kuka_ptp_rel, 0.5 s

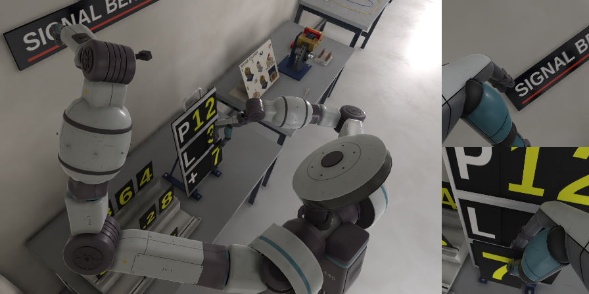R joints 80 63 -66 118 74 -58 53, 631 -167 331, -22 40 -89, 97 18 -15, 0, tips 21 47 153, 30 66 154, 6 67 154. L joints 119 46 -36 94 55 -98 28, 717 338 962, 50 0 -87, -87 0 -50, 119, tips 21 14 152, 30 -130 154, 6 -130 154. Torso joints 510. Camera -5 595 1511, 40 -50 -77, -68 -73 11

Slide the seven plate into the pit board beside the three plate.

R: PTP_REL {A1 1.34, A2 4.95, A3 0.80, A4 -10.58, A5 12.91, A6 0.56, A7 -17.05}
L: PTP_REL {A1 0.24, A2 -0.09, A3 0.01, A4 -0.11, A5 -0.03, A6 -0.07, A7 -0.05}
SET_torso({t1 -0.9})
